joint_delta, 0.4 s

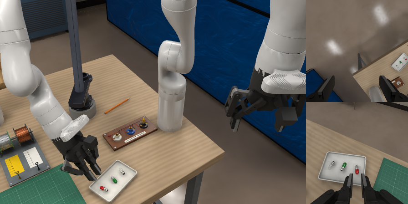R joints 69 35 19 128 43 -21 140, 331 90 73, 26 48 -84, 88 -48 0, 17. L joints 21 12 55 93 -10 80 -145, 409 475 330, 0 0 -100, 0 -100 0, 85. Camera 842 243 748, -77 2 -64, 1 100 2

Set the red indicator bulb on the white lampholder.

R509520525514486448535500
